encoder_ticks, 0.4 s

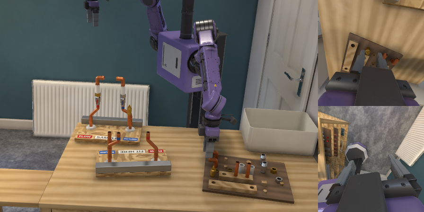R joints 163 -16 -48 87 60 -113 -7, 421 -409 423, 0 0 -100, 0 -100 0, 94. L joints 151 26 -56 97 31 -56 -79, 308 637 121, 0 -1 -100, -40 -92 1, 34. Torso joints 690. Base. Camera 1100 1671 878, -44 -80 -41, -89 46 4
3900,1863,1507,3043,2736,766,1966,94,3762,2339,1413,3152,2397,1414,1154,34,690,0,0,2048

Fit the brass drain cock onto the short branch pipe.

3900,1862,1507,3046,2735,770,1963,94,3747,2393,1397,3140,2388,1459,1064,34,691,0,0,2048
